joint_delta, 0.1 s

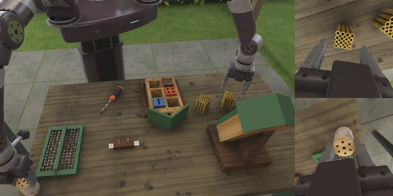R joints 39 77 10 55 0 38 -7, 465 -512 92, 0 -1 -100, -52 -85 1, 49. L joints 22 65 20 61 1 34 -72, 514 365 114, 0 -1 -100, -76 -64 1, 78. Torso joints 871. Base. Camera 911 -325 763, -60 36 -71, 52 86 0

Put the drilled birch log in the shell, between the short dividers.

R499425511555500512501496 B500500500
